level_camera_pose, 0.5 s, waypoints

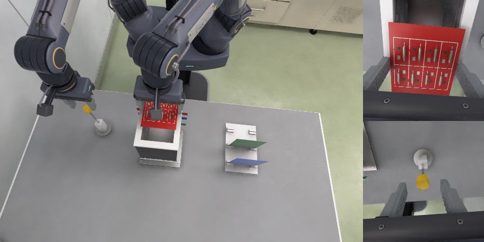R -266 592 295, 0 100 0, -100 0 9, 50. L -34 566 279, 0 100 -1, -100 0 9, 99. Base. Camera 1665, 4 92 39, 100 -4 0
R434648324500600500400500509050 L491642320500600499400500509099 B500500500

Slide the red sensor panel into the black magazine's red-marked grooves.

L491643320500600500400500509094
